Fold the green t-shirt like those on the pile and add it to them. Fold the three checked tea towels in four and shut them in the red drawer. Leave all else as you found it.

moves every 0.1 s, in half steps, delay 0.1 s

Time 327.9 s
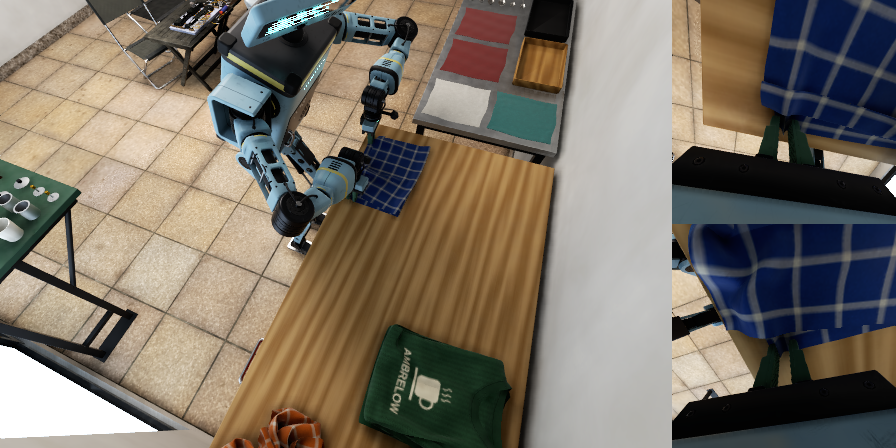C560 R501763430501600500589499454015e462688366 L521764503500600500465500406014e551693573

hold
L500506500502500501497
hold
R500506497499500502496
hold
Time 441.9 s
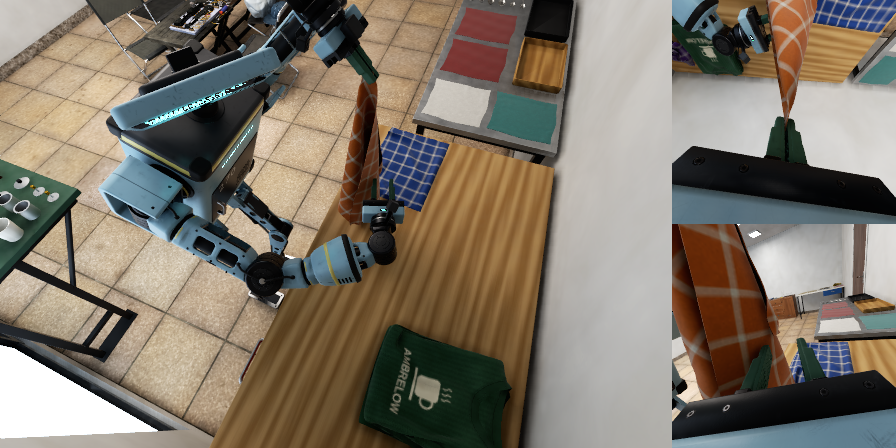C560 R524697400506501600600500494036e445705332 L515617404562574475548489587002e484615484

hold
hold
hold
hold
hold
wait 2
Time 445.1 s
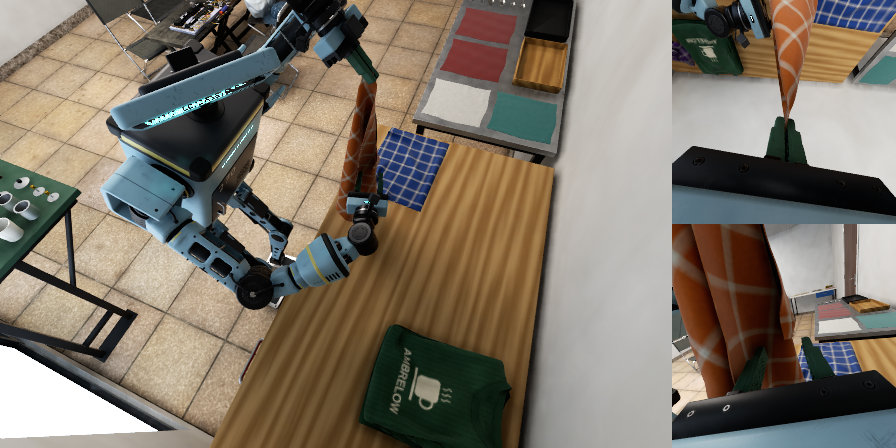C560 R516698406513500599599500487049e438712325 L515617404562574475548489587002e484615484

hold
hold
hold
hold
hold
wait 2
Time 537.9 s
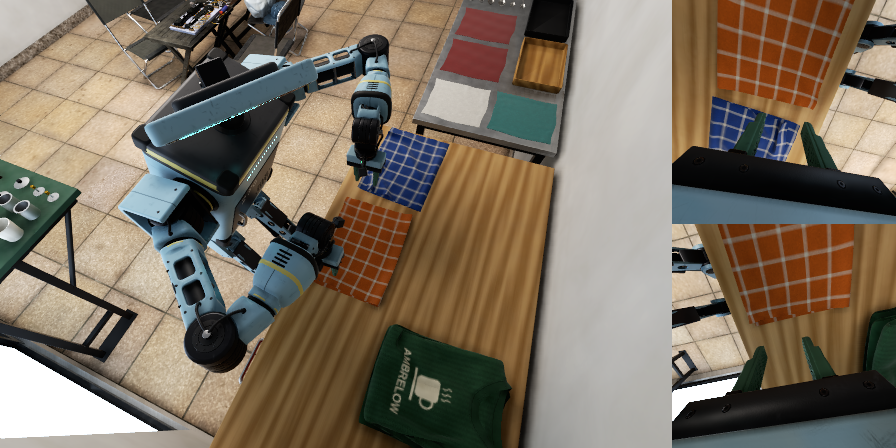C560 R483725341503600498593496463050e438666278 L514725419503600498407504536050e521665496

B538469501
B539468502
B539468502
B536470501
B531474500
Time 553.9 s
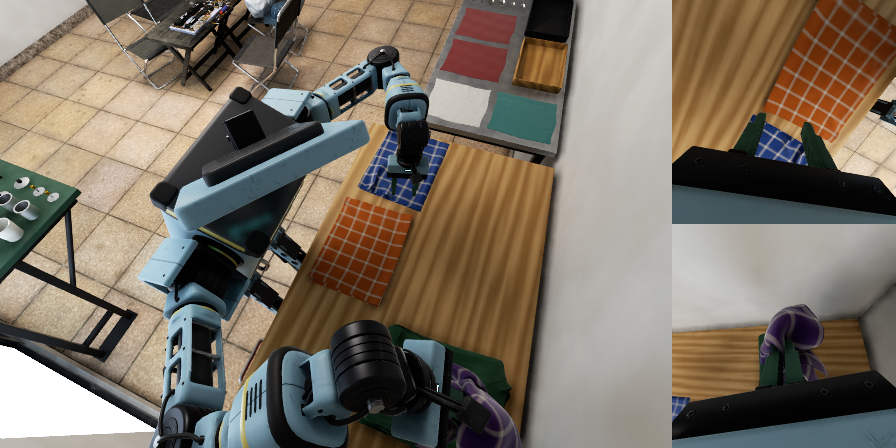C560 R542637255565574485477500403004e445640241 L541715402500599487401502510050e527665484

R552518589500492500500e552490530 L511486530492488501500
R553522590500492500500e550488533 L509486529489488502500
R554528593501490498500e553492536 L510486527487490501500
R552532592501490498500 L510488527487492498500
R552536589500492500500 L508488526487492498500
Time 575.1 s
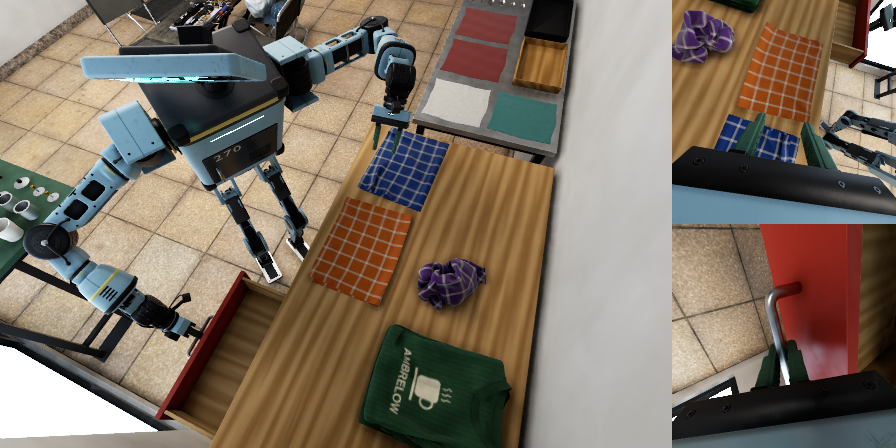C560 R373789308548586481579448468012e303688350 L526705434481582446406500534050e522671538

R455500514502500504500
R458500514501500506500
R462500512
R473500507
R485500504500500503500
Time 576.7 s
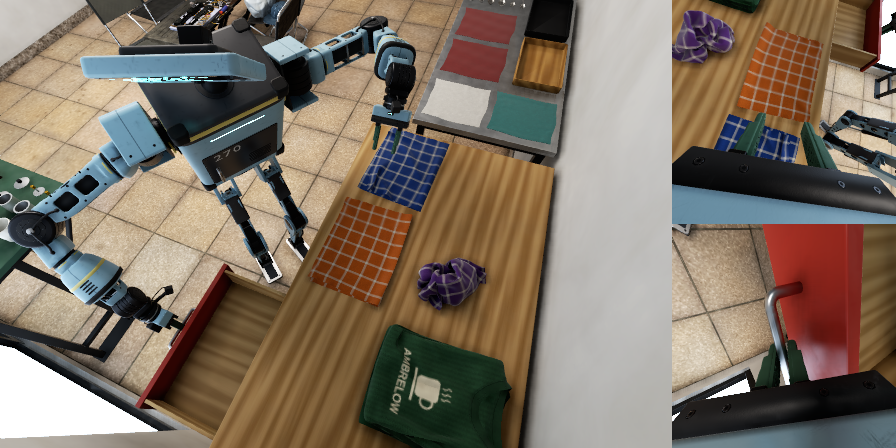C560 R357789314545588483581452468012e294683356 L526704434481582446406500534050e522671538

R480500503
R470500508500500503500
R463500510499500504500
R466500510
R474500506500500503500
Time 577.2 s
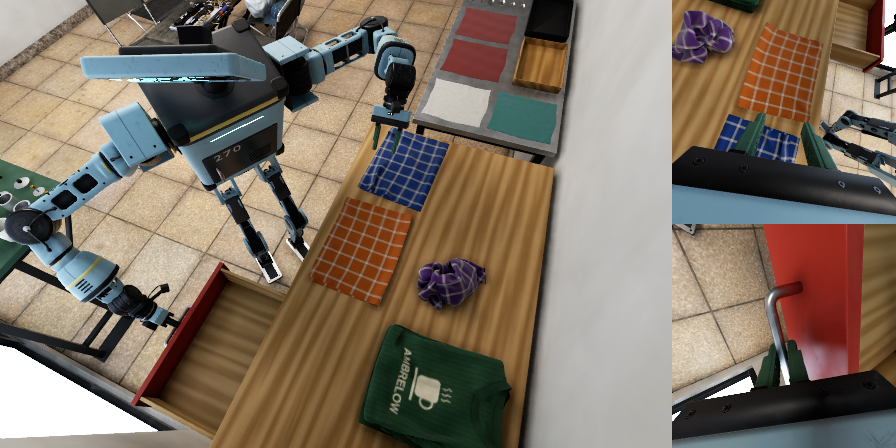C560 R352789316544588483582453468012e293681358 L526704434481582446406500534050e522671538

hold
hold
hold
R480500503500500503500
R470500508
R463500510501500506500
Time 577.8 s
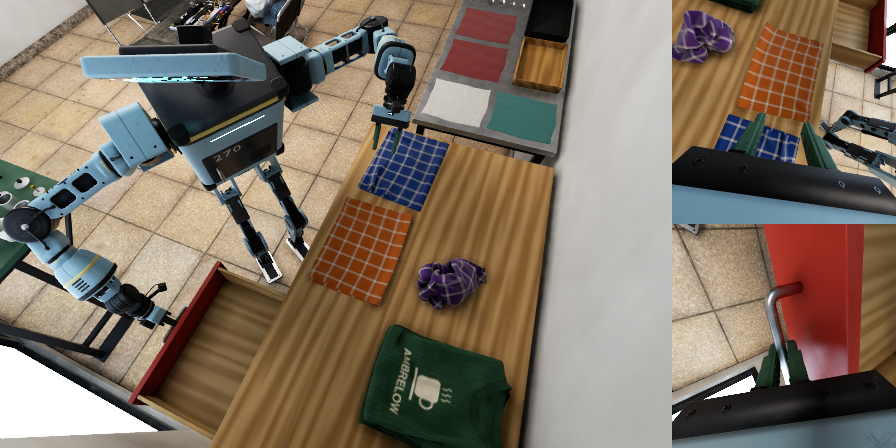C560 R350789317544588483582453467012e291680359 L526705434481582446406500534050e522671538

R464500509
R474500506
hold
hold
R480500503
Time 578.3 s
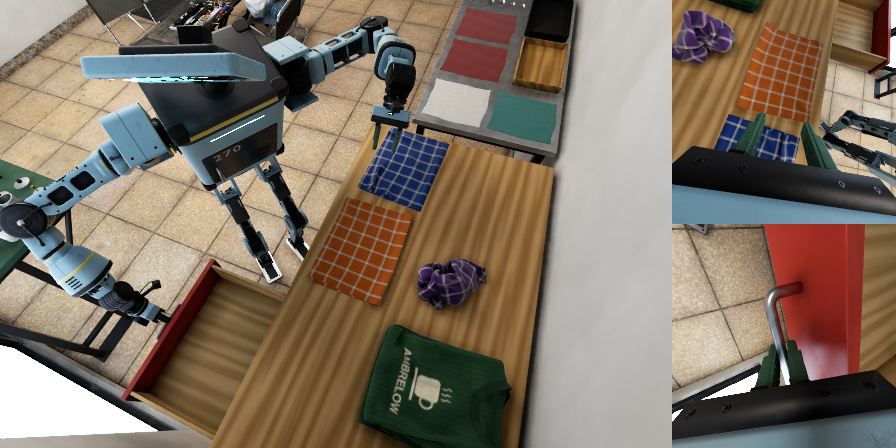C560 R344789319542589484583455467012e290678361 L526704434481582446406500534050e522671538

R468500507500500503500
R461500509
R464500509499500504500
R475500504
R486500499500500503500
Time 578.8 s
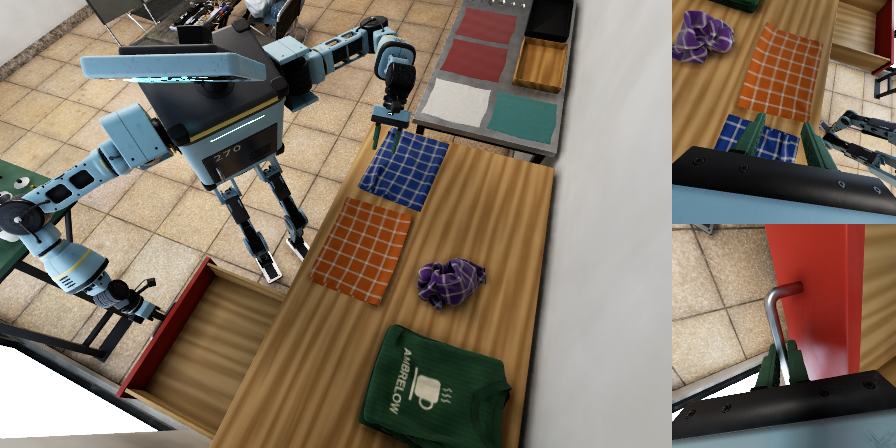C560 R339789322541590484583456467012e288676363 L526704434481582446406500534050e522671538

R491500499
hold
R492500497499500502515
R495500496
R496498495499500502518
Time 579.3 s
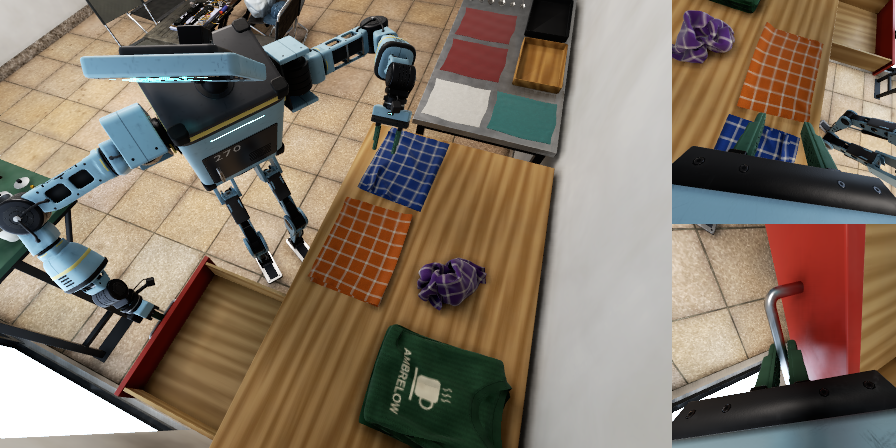C560 R338789322541590484584456467012e288676363 L526704434481582446406500534050e522671538

R497490500
R492478504
R481458509
R476442510502502501500e470462542
R484438506503504502500e475464541
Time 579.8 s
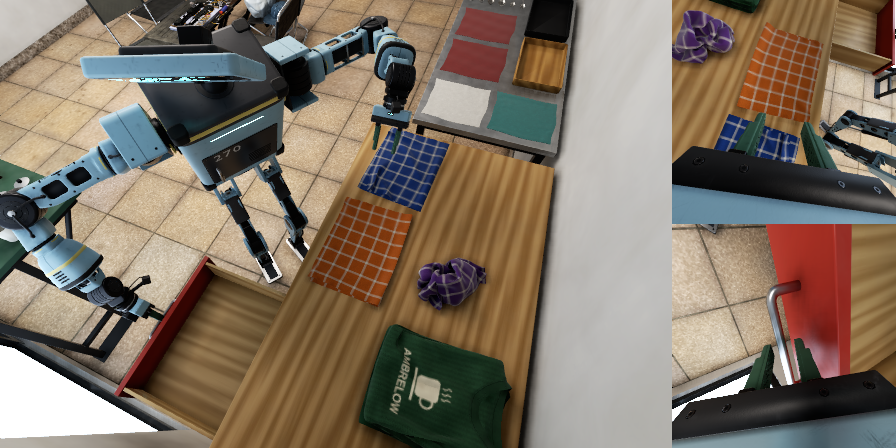C560 R336784322540590484584457467030e285672366 L526704434481582446406500534050e522671538

R496440502504506505504e483466530 Le500500500
R503434502504508508500
R510424497504512508507
R512424501506512512500
R516418499505512511503
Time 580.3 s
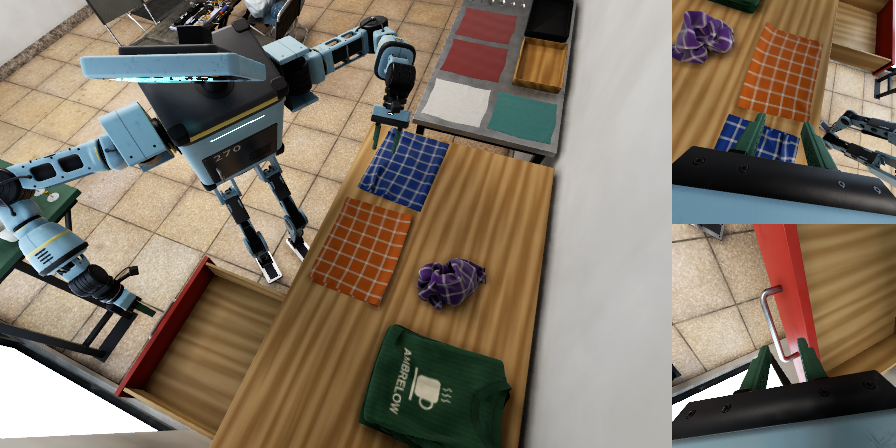C560 R334765323534593484584463460038e280662376 L526705434481582446406500534050e522671538

R520416500507514510500
R524416500507518510500
R533420502509524509500e498498506
R542424503513530507504
R549428503512532504500
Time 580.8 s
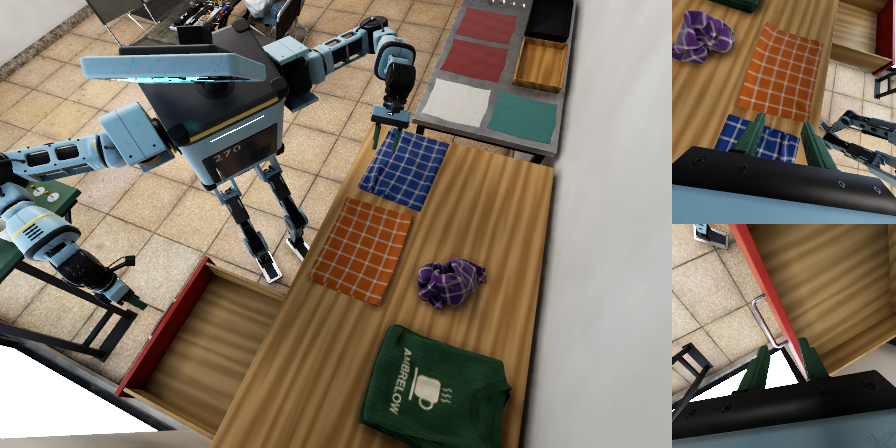C560 R340742323522597486579474444041e279657380 L526704434481582446406500534050e522671538

R558432505512532504500
R564438507512530504500
R567444506512530504504
R567450506510528503500
R566456508510524503500
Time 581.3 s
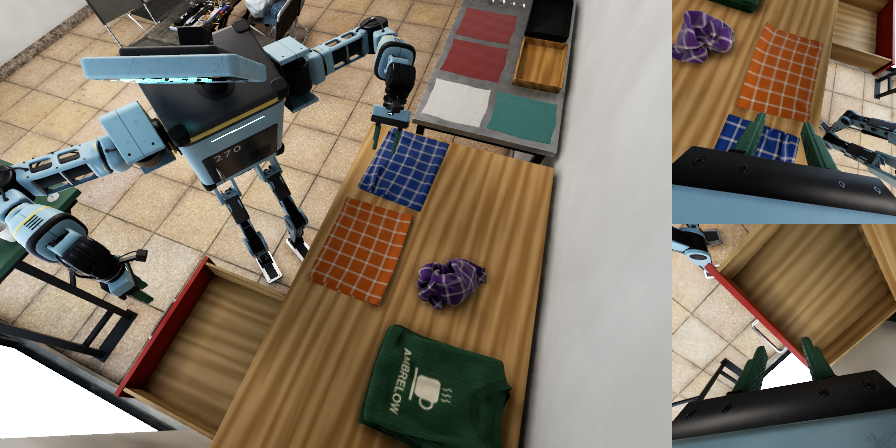C560 R356724325515599491559484421049e283663370 L526704434481582446406500534050e522672538

R560466506509520501500
R551474505506518502500
R528486503
R509496501
hold
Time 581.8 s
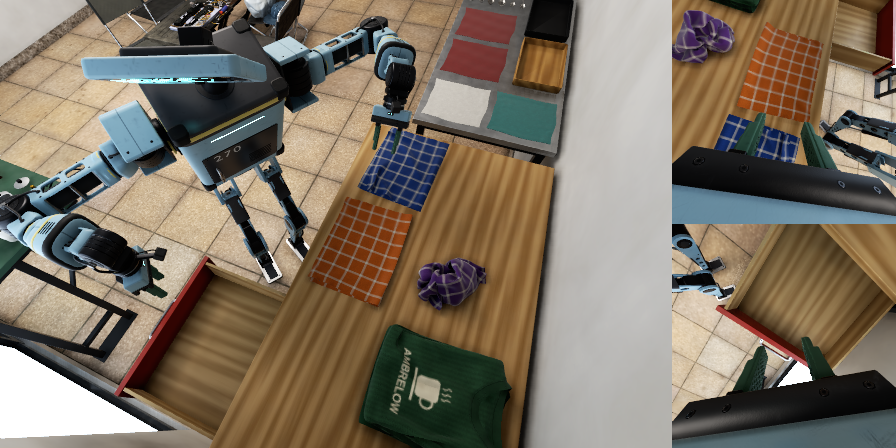C560 R371715327512599496544491411049e293673356 L526705434481582446406500534050e522672538

hold
hold
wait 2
R501500498
hold
hold
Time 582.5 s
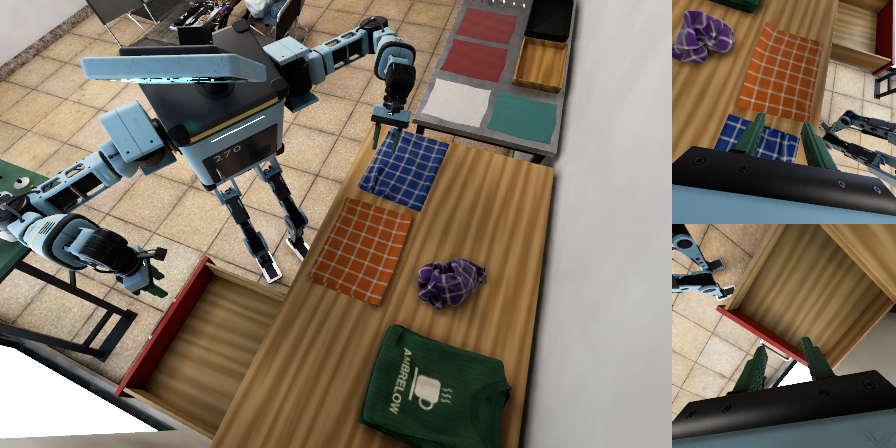C560 R371715327512599496545491411049e293673356 L526704434481582446406500534050e522672538

hold
R519500511503506500500 L504502491503492500500
R541502522503510500503 L510502480507486500500
R556502528503512500500e537520465 L514504473509482501500
R561502529503512500500 L517506470509478501503
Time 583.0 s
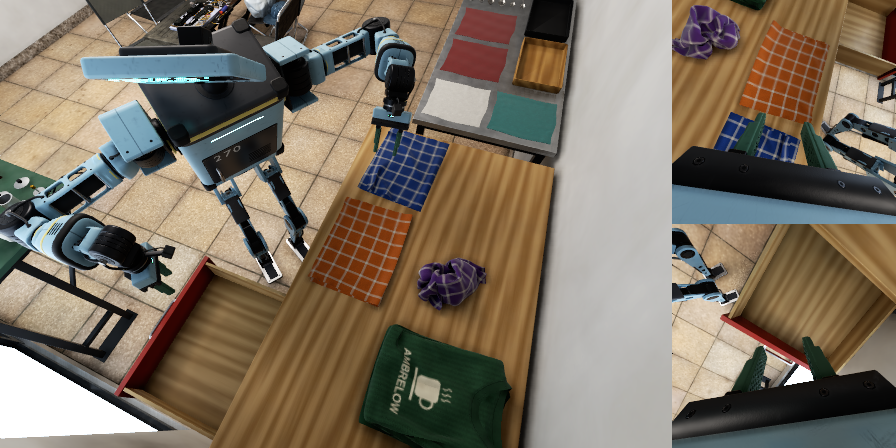C560 R377715330512599497540492409052e297675353 L528705431485584448404499527050e524671536

R567502534502514497500 L516508467510476500500
R571506539504516498500 L516510465512474501500
R577506541504518498500 L515512462512472501500
R582508544504518498503 L516516460513470502500
R583508545504518498500 L516516457513470502500
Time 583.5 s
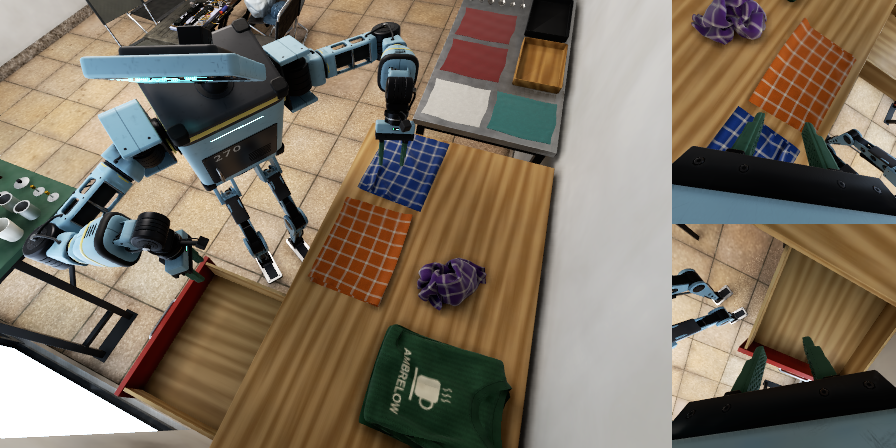C560 R397717340513599498526495403052e313683342 L532708422496589455400497502053e531669524

R586510548504518498500 L514518456514468501500
R588510546504520498500 L513522455514468501500
R590512550505520496500e600520481 L512524452514466501503
R591514551505520496500e597504486 L512524452516466502500
R590514550504520498503e597494489 L508524451516466502500
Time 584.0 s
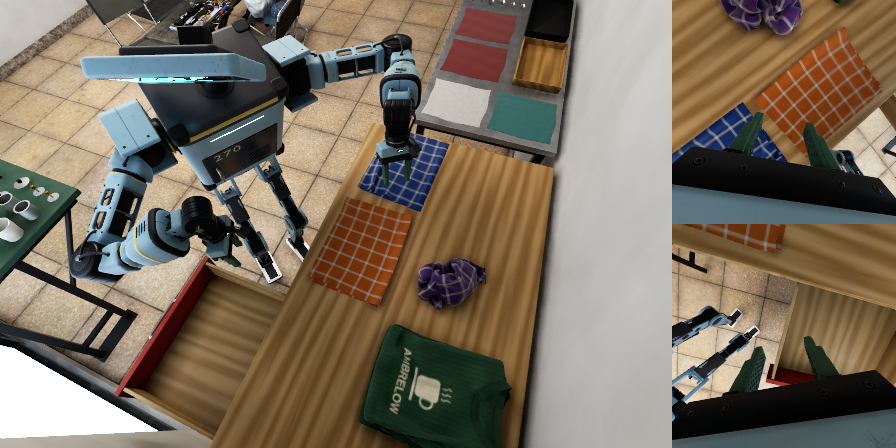C560 R421720353515599500507498400055e340691334 L536714409507595468404497471056e538668505

R590516550502520497500e598502497 L505526452513466502500e509492420
R590522550501518496500e599514507 L503528451512466504500e505492422
R587524550500516497500 L502528450510466507500
R585528549500516497500 L499534450509464509503
R582532547500516497500 L499536450509466509500
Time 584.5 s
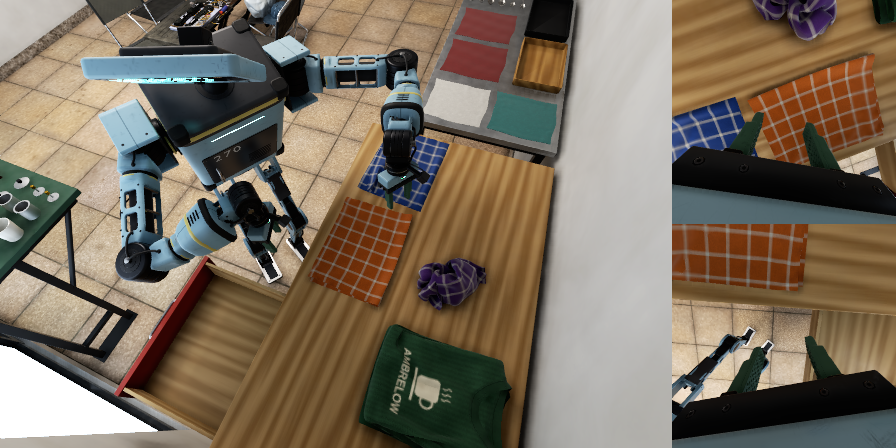C560 R446725367516599498489500401058e369692334 L537722395510598484419499441056e540667483

R581536549501516496500 L497538449509468509500
R578538546499516494500 L497540449507468507500
R573538543498514496500 L496540450506470509500
R568538539500514497500 L496540455506472509500
R565536537500514497503 L496538458505472506500
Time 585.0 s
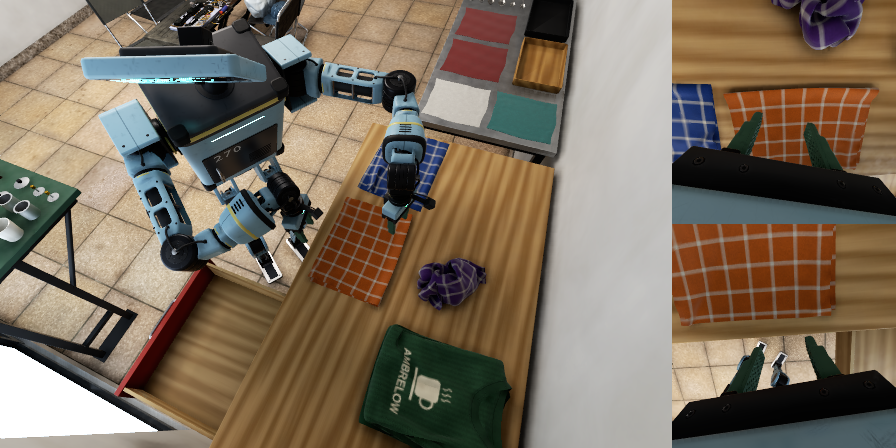C560 R467736379518598495475499403058e391698344 L537732381505600494441498419059e537672463

R559534535500512497500 L493538458505474506500
R554532531500510497500e543508536 L493536463504478505500
R547530527500508497500e535506533 L495532466504480505500
R538524522500508497503e528506530 L495526472504484505500
R522514514 L497514483502492501500
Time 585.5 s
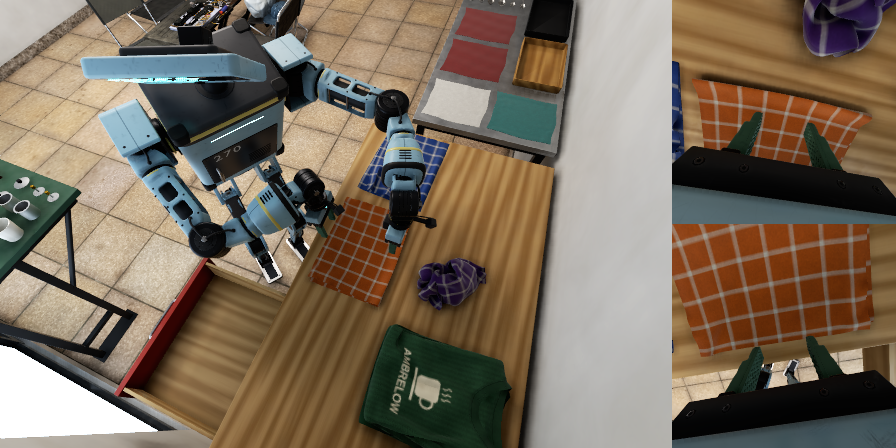C560 R482744388519598492464499407061e405701355 L535742371500600500461500408059e531677449

R506504505 L499504494
hold
L499500502500500500500
L500500500
hold
hold
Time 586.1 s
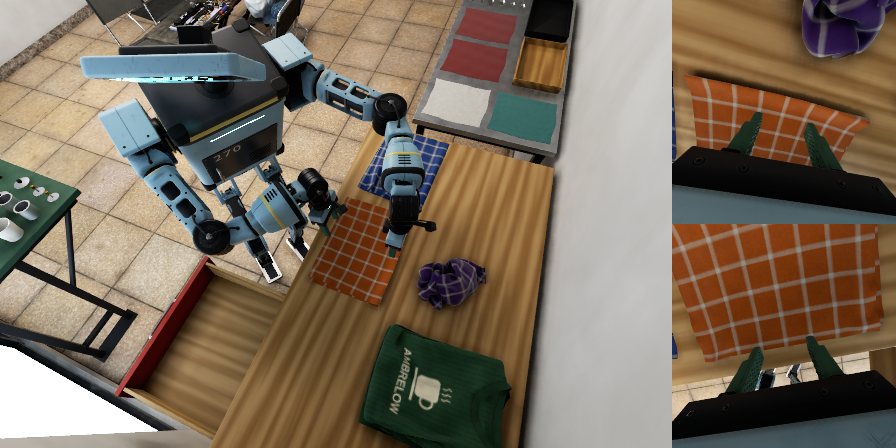C560 R484746389519598492463500407061e407702357 L535743370500600500463500407059e529678446

hold
R501510498502500501500 L500512500
R502522497500500503500 L502526501
R502532497500500503500 L502536501
R504534498502500504500 L503540500
R502538497502500504500 L503546500
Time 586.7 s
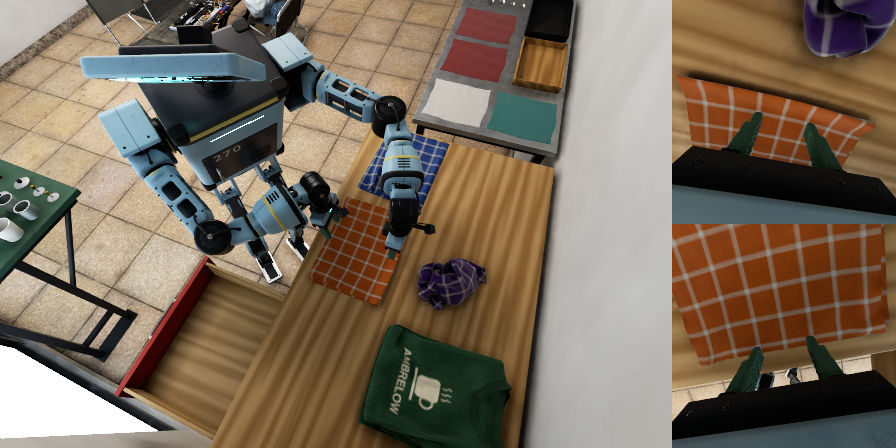C560 R485750389518598493463500407061e407704358 L535748370500600500463500407059e529680446

R502538497502500504500 L502546501e495516494
R502538497502500504500 L502544501
R504536498 L503540500
R504532498500500503500 L500538500
R501524498 L500530500
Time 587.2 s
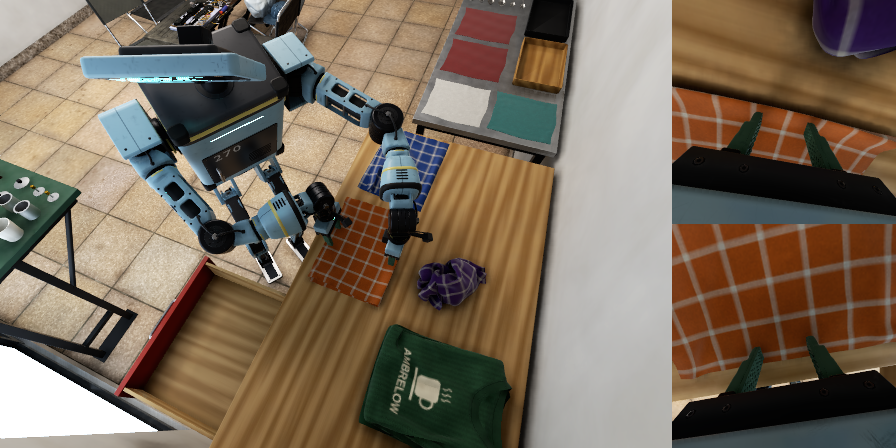C560 R485760388514599494463500407061e407708361 L535761370500600500463500407059e527686444

R501512498 L500516500
R500510497500500500497
hold
R500510497499500502490
hold
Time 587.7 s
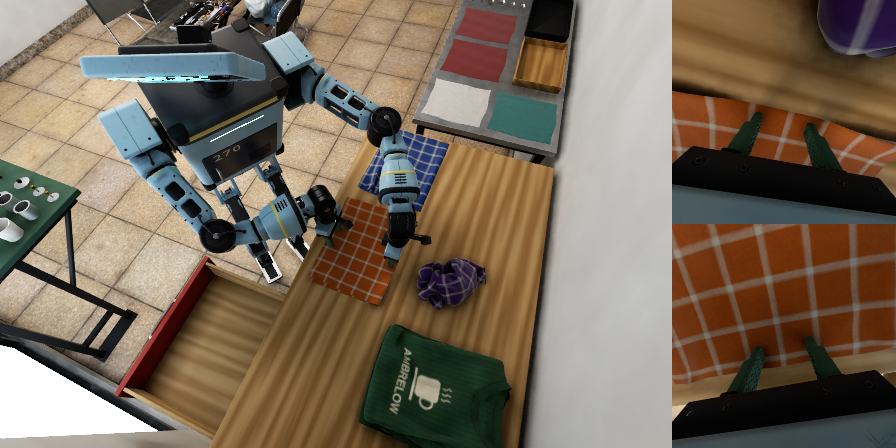C560 R486762388514599495463500407058e407708361 L535764370500600500463500407059e526688443

R500510497500500500509
hold
R498510499
hold
R498510499499502502494 L502504501500500500494
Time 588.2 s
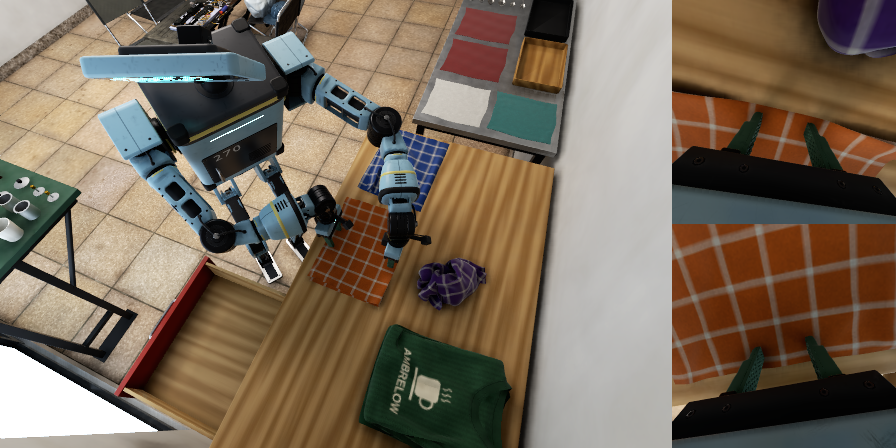C560 R486762388514599495464500407059e407708361 L535764370500600500463500407059e526688443

hold
hold
hold
R498510496500500503494 L501504498499500502494
hold
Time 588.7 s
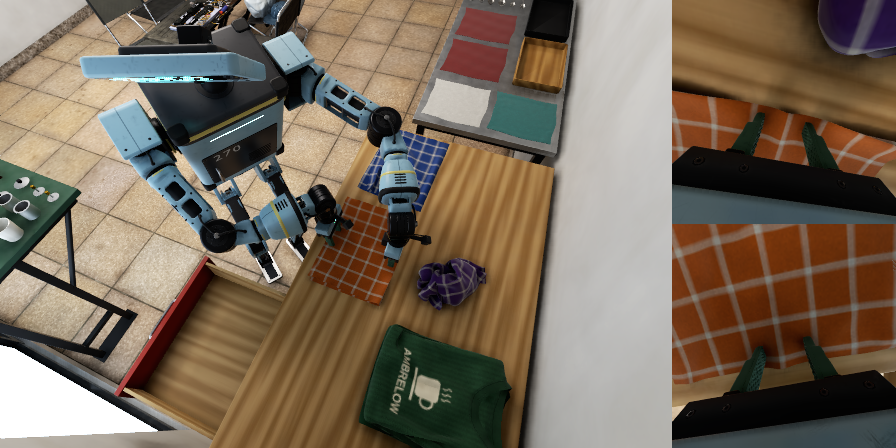C560 R486762388513599495463500407048e408708362 L535764370500600500463500407047e526688443

R500510497500500500500
R500510497500500500493 L500504500500500500494
hold
hold
R500510497499500502494 L502504501500500500494
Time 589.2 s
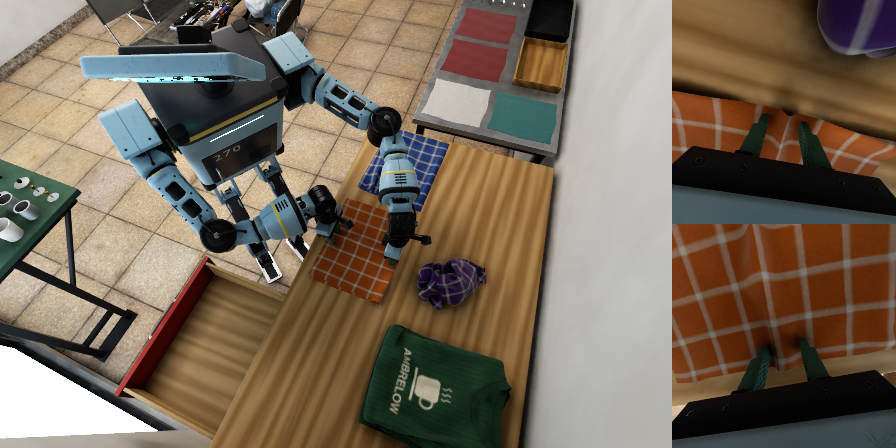C560 R486762388513599495463500407041e408708362 L535764370500600500463500407041e526688444

hold
hold
R498510496500500500494 L500504500500500500493
hold
hold
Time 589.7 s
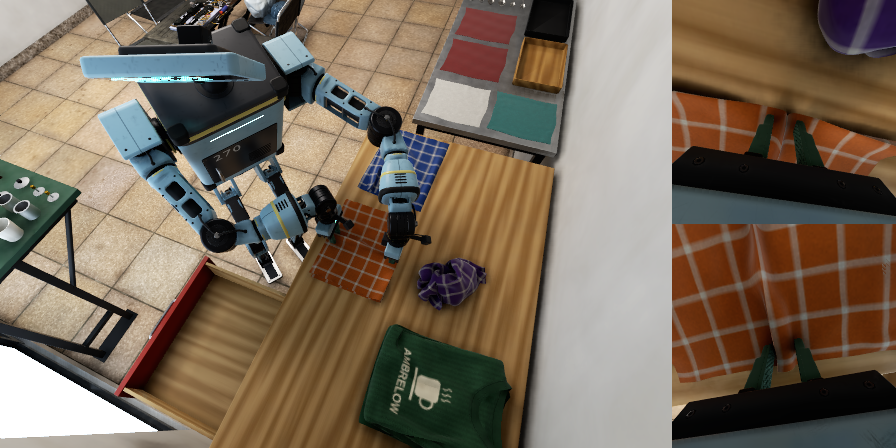C560 R486762388513599495464500407030e408708362 L535764370500600500463500407029e526688444

hold
R498510499500502500493 L503504500500500500494
hold
hold
R497510498499500502500
R497510498499500502494 L500504500500500500494
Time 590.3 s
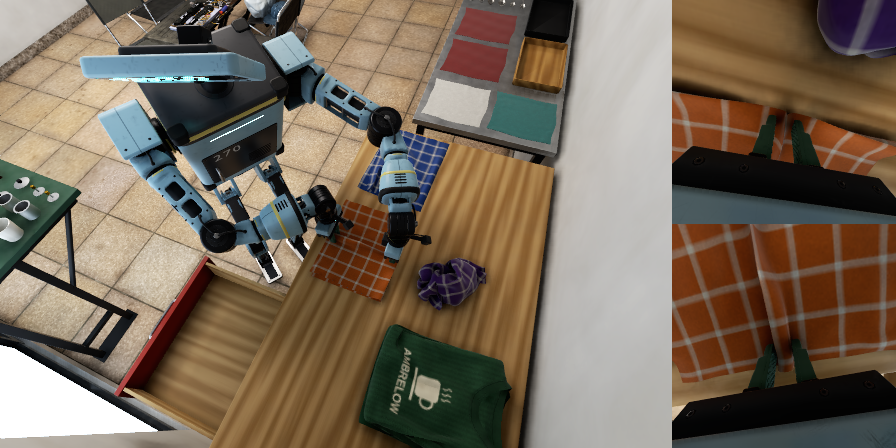C560 R486762388513599495463500407023e408708362 L535764370500600500463500407023e526688444

hold
hold
hold
R500510497500500500493 L500504500502500501494
hold
hold
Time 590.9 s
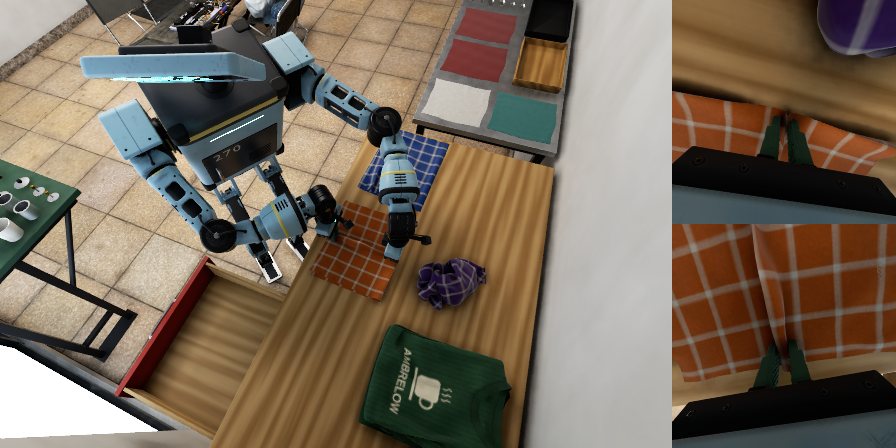C560 R486762388513599495463500407015e408708362 L535764370500600500463500407012e526688443

hold
R500510497499500502493 L502504501500500500496
hold
hold
hold
R498510499500502500493 L502504501500500500495
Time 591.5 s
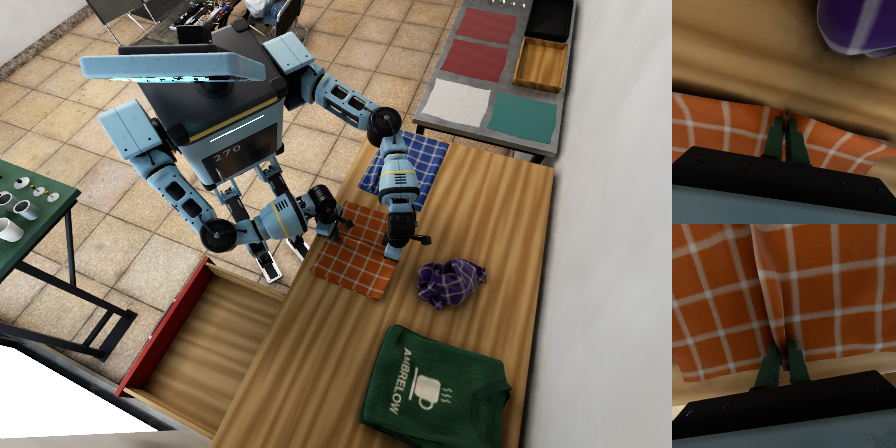C560 R486762388513599495464500407013e408708362 L535764370500600500463500407006e526688443

hold
hold
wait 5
R500498497 L502492501
R500486497 L502480501
R500472497 L501468498
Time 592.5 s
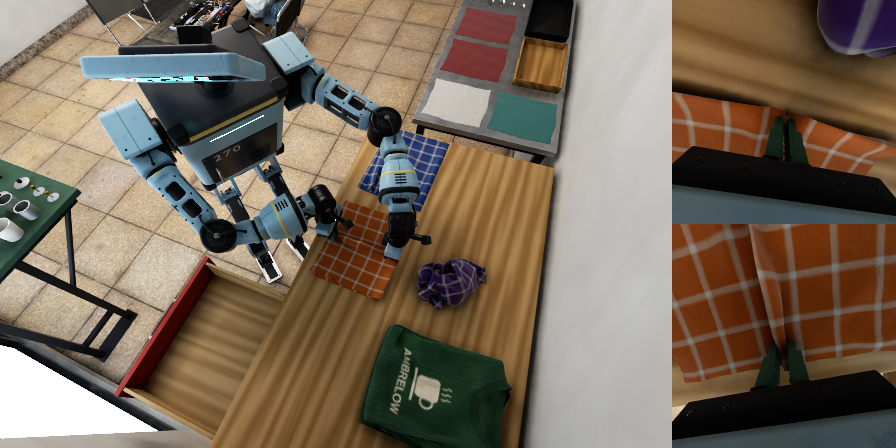C560 R486762388513599495463500407012e408708362 L535764370500600500463500407004e527688444

R498464499e503478490 L500462500
R499460502 L499458502
R500456500 L499456502
R499454502 L500452500e508472503
R500450500 L500450500e506470505
